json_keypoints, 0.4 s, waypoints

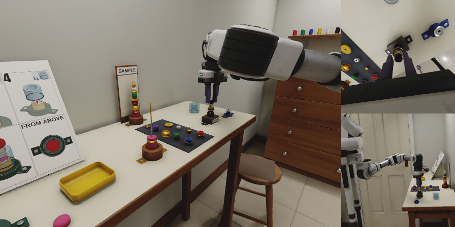R 674 -118 96, 0 0 -100, -57 -82 0, 25. Camera 479 622 291, 44 -84 -32, -89 -46 0
{"arm": {"points": [674.2, -117.7, 216.3, 686.8, -99.6, 96.3, 661.0, -136.4, 96.4]}}

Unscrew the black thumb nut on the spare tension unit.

{"arm": {"points": [674.1, -118.2, 215.8, 696.3, -117.8, 95.7, 651.3, -118.6, 95.8]}}
